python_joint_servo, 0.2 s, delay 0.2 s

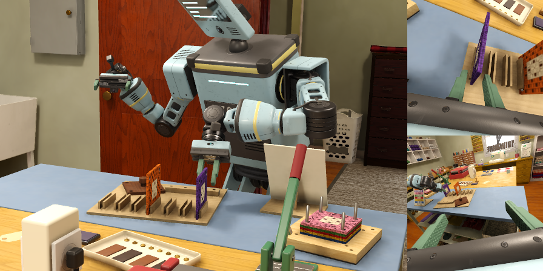R joints -5 33 81 123 -54 87 -41, 257 -479 261, 77 61 -17, 63 -78 1, 110. L joints 102 39 -90 113 -144 94 98, 567 215 85, 62 30 -72, 42 -91 -2, 30. Torso joints 437. Base. Camera 1864 1159 548, -79 -58 -20, -60 80 2
right.servo_j([-0.083, 0.578, 1.420, 2.149, -0.946, 1.523, -0.712])
right.gripper.move(0.110)
left.servo_j([1.780, 0.685, -1.572, 1.973, -2.510, 1.649, 1.710])
left.gripper.move(0.030)
torso.move(0.437)
base.move(0.000, 0.000, 0.000)

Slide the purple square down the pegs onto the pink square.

left.servo_j([1.766, 0.686, -1.576, 1.918, -2.527, 1.597, 1.684])
